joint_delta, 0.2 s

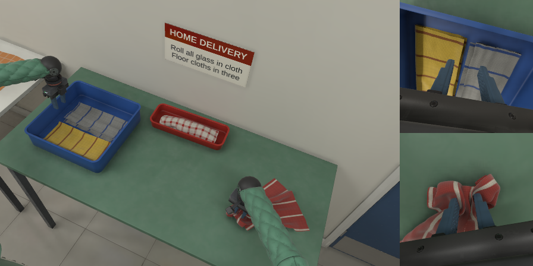R joints 95 61 -114 100 88 -70 49, 763 -430 892, 1 -1 -100, 15 99 -1, 26. L joints 96 64 -104 92 94 -85 -59, 788 525 991, -9 1 -100, 99 7 -8, 40. Torso joints 715. Camera 115 -472 2140, 58 24 -78, 47 -88 8

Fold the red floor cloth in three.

R509487492527499502547497 L503501501501501497500500 T495
